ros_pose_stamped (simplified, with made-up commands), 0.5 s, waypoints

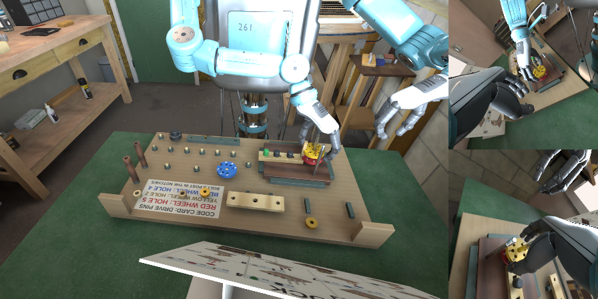R 427 179 888, 1 -1 -100, 65 76 0, 64, tips 15 7 124, 24 86 125, 6 86 126. L 460 322 981, 0 0 -100, -20 98 0, 26, tips 15 -26 124, 24 -68 126, 6 -68 125. Base. Camera 925 5 1306, -74 -12 -66, -14 99 -3
right_pose: {position: {x: 0.4273, y: 0.1787, z: 0.8882}, orientation: {x: 0.349, y: 0.937, z: -0.001, w: 0.007}}
right_gripper: {position: 0.0640}
right_thumb: {thumb_x: 0.0146, thumb_y: 0.0068, thumb_z: 0.1245}
right_index: {index_x: 0.0239, index_y: 0.0858, index_z: 0.1252}
right_middle: {middle_x: 0.0062, middle_y: 0.0859, middle_z: 0.1258}
left_pose: {position: {x: 0.4597, y: 0.3223, z: 0.9811}, orientation: {x: -0.102, y: 0.995, z: 0.001, w: 0.002}}
left_gripper: {position: 0.0263}
left_thumb: {thumb_x: 0.0150, thumb_y: -0.0265, thumb_z: 0.1239}
left_index: {index_x: 0.0236, index_y: -0.0680, index_z: 0.1257}
left_middle: {middle_x: 0.0062, middle_y: -0.0677, middle_z: 0.1253}
base: {forward: 0.0000, left: 0.0000, turn_left: 0.000}

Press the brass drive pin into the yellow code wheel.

right_pose: {position: {x: 0.4269, y: 0.1632, z: 0.9627}, orientation: {x: 0.340, y: 0.940, z: 0.000, w: 0.008}}
right_gripper: {position: 0.0639}
right_thumb: {thumb_x: 0.0147, thumb_y: 0.0062, thumb_z: 0.1245}
right_index: {index_x: 0.0239, index_y: 0.0859, index_z: 0.1252}
right_middle: {middle_x: 0.0061, middle_y: 0.0862, middle_z: 0.1258}
left_pose: {position: {x: 0.4588, y: 0.3076, z: 0.9839}, orientation: {x: -0.109, y: 0.994, z: 0.001, w: 0.002}}
left_gripper: {position: 0.0269}
left_thumb: {thumb_x: 0.0146, thumb_y: -0.0261, thumb_z: 0.1239}
left_index: {index_x: 0.0236, index_y: -0.0679, index_z: 0.1257}
left_middle: {middle_x: 0.0062, middle_y: -0.0675, middle_z: 0.1254}
base: {forward: -0.0001, left: -0.0002, turn_left: 0.000}
